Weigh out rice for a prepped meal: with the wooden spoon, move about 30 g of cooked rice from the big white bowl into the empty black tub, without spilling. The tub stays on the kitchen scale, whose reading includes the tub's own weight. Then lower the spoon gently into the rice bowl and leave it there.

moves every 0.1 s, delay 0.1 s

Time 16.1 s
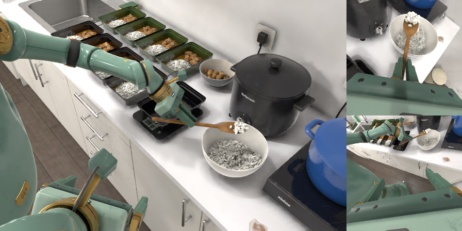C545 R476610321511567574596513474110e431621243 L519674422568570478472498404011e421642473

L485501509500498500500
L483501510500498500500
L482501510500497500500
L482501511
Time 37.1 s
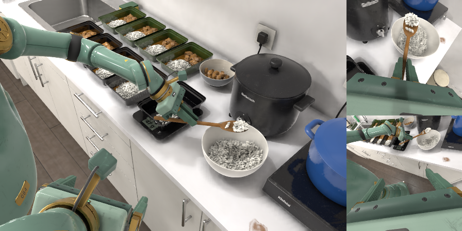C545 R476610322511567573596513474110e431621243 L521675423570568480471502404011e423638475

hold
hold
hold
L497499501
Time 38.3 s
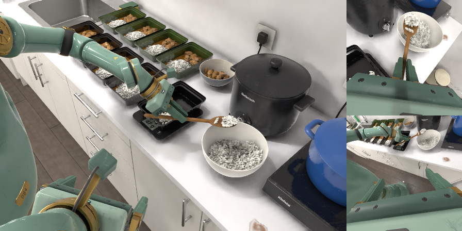C545 R476610321511567574596513474110e431621243 L511675429571568483476501403011e413634482

L481501511500497500500
L482502510499497500500
L482502510499498500500
L482501511500498500500
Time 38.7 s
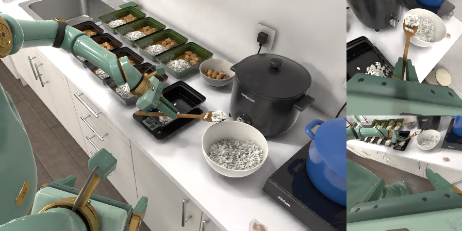C545 R476610321511567574596513474110e431621243 L504676433572568485480500402011e407629487

L482501511500497500500
L482501511500497500500
L481501511500497500500
L481501511500498500500e488480508
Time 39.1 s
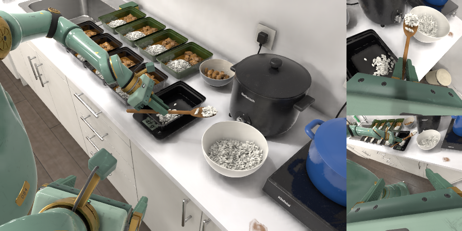C545 R476610321511567574596513474110e431621243 L496676438572568488483500401011e402621491

L482501510499498500500
L482502511500497500500
L482501511500497500500
L483501510500497500500e507461507
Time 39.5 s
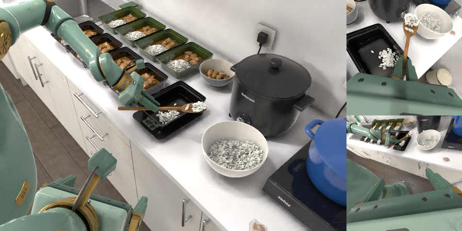C545 R476610321511567574596513474110e431621243 L489677443573568490487500401011e399610494

L483501509500498500500e527444504
L483501509500498500500e530444498
Re499499500 L482500511499497500500e519459497
L481501512499497500500
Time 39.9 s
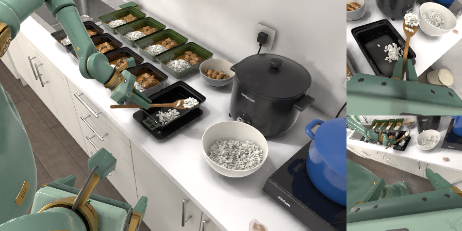C545 R476610321511567574596513474110e431621243 L483677447573567492490499401011e407594495

L481501512500497500500
L482501512501497501500
L482501512501497503500
L483500513503498505500
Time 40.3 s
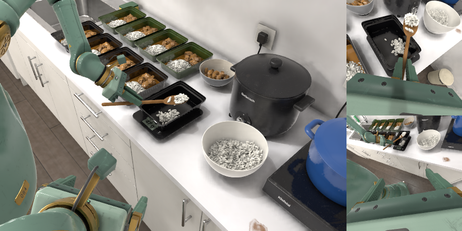C545 R476610322511567573596513474110e431621243 L474678452573568495494499400011e410582493

L483499514505499507500
L484499515507500509500
L484499515509500511500
L488498513512500512500
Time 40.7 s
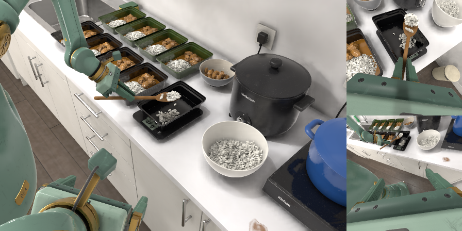C545 R476610322511567573596513474110e431621243 L467678458565576501495506400011e414572490

L491498511514501511500
L494498508516503509500
L496498506516504507500
L498498505517504506500
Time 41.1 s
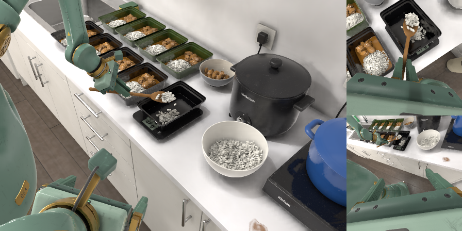C545 R476610321511567573596513474110e431621243 L464677463555582515491523403011e421567485

L499499504518504506500
L499499502518505505500
L500498501518505505500
L500498501517504505500
